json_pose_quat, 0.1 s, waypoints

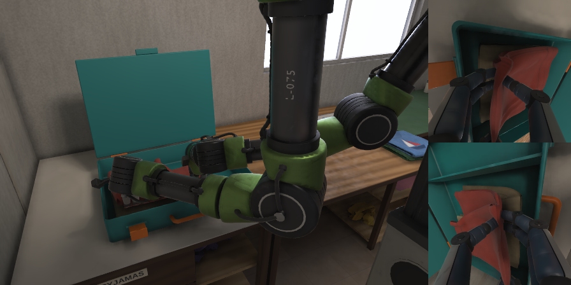R 467 201 108, 43 -2 -90, -90 5 -43, 2, tips 0 -8 143, 12 10 145, -12 11 146. L 477 397 107, 43 -2 -90, 90 -5 43, 5, tips 0 10 143, 12 -12 145, -12 -11 145. Base. Camera -224 456 620, 80 -38 -46, -43 -90 -1
{"right": {"position": [0.467, 0.201, 0.108], "rotation": [0.152, -0.671, 0.708, -0.160], "gripper": 0.002, "thumb": [0.000, -0.008, 0.143], "index": [0.012, 0.010, 0.145], "middle": [-0.012, 0.011, 0.146]}, "left": {"position": [0.477, 0.397, 0.107], "rotation": [0.161, 0.708, 0.670, 0.153], "gripper": 0.005, "thumb": [0.000, 0.010, 0.143], "index": [0.012, -0.012, 0.145], "middle": [-0.012, -0.011, 0.145]}, "base": [0.000, 0.000, 0.000]}

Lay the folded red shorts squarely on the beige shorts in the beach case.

{"right": {"position": [0.467, 0.202, 0.108], "rotation": [0.145, -0.672, 0.710, -0.153], "gripper": 0.007, "thumb": [0.000, -0.014, 0.145], "index": [0.012, 0.014, 0.146], "middle": [-0.012, 0.014, 0.146]}, "left": {"position": [0.477, 0.397, 0.108], "rotation": [0.155, 0.709, 0.672, 0.145], "gripper": 0.004, "thumb": [0.000, 0.013, 0.144], "index": [0.012, -0.013, 0.146], "middle": [-0.012, -0.013, 0.145]}}
